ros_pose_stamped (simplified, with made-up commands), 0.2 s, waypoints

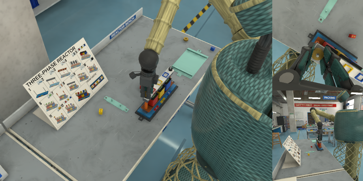R 448 61 180, 0 0 -100, 41 -91 0, 26. Base. Camera -100 744 1253, 43 -47 -77, -74 -68 0
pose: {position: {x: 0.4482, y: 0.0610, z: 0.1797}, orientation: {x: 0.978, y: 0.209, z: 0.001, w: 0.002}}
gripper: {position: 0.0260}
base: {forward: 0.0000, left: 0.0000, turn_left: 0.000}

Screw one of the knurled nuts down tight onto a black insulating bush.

pose: {position: {x: 0.4476, y: 0.0614, z: 0.1796}, orientation: {x: 0.978, y: 0.209, z: 0.001, w: 0.001}}
gripper: {position: 0.0432}
